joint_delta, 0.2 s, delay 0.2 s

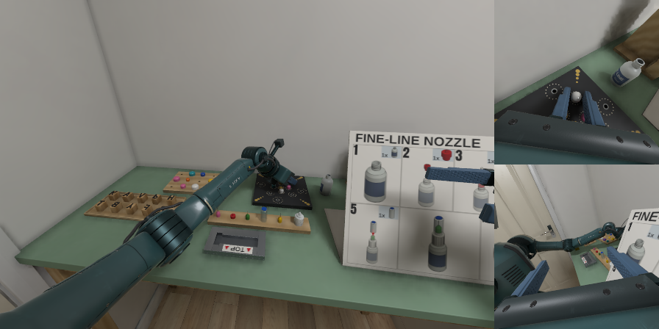R joints 31 37 17 111 -57 90 -25, 388 -229 1062, 12 99 -7, 99 -12 -12, 110. L joints 66 2 -40 49 -126 56 -19, 717 -19 850, 55 -55 -63, -71 -70 0, 25. Torso joints 255. Base. Camera 119 18 1212, 87 18 -46, 20 -98 0

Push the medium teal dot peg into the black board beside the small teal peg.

L507501500504500509506499 B500500500
